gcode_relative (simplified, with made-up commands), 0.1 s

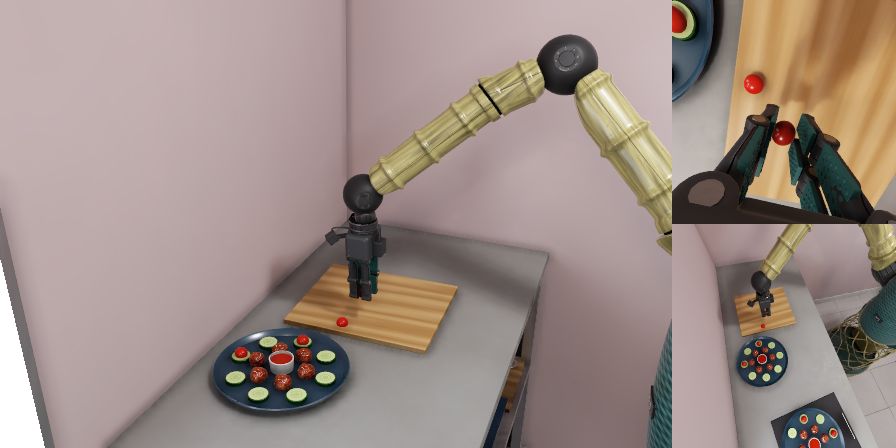R 787 -261 888, -1 -1 -100, -10 -99 1, 24. Base. Camera 383 1049 1659, 31 -86 -41, -94 -33 -1

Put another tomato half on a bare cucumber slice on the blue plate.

G91 G1 X-0.3 Y22.7 Z0.1 A0.0 B0.0 C0.0 S21.8
